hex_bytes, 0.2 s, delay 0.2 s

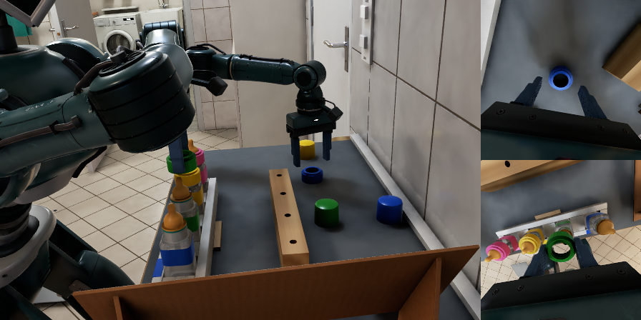R -131 299 727, 1 100 1, -2 1 -100, 51. L 144 438 1007, 1 100 0, -95 0 -32, 71. Base. Camera 509, -3 39 92, 100 8 0

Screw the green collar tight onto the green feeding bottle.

7FF8057FE8008008008DD8008008008008008005A8800800800
